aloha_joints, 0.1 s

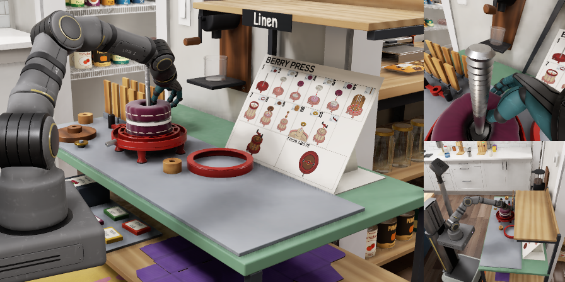R joints -65 45 -41 76 68 39 -5, 488 445 141, -25 50 -83, 95 29 -11, 41, tips 12 13 105, 18 66 105, 3 68 105. Torso joints 494. Base. Camera -82 -1136 558, 40 87 -30, 91 -42 0
[-1.139, 0.788, -0.712, 1.318, 1.185, 0.674, -0.084, 0.51, 0.012, 0.013, 0.105, 0.018, 0.066, 0.105, 0.003, 0.068, 0.105, 0.494, 0.000, 0.000, 0.000]

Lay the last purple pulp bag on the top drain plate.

[-1.147, 0.776, -0.722, 1.321, 1.172, 0.682, -0.071, 0.57, 0.013, 0.008, 0.104, 0.018, 0.066, 0.105, 0.003, 0.066, 0.105, 0.494, 0.000, 0.000, 0.000]
